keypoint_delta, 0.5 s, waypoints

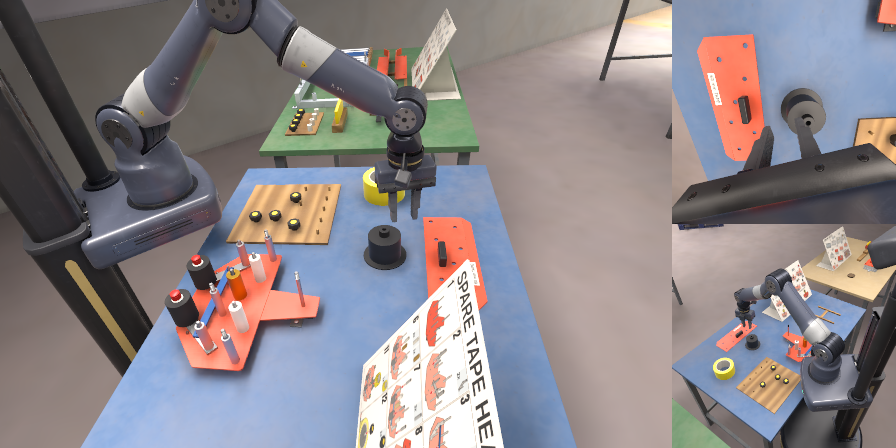R 96 500 671, -1 100 0, -99 -1 -11, 32. Base. Camera 625, -6 61 79, 100 9 0

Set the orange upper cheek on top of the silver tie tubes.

R587562498501500488501501512 B500500500
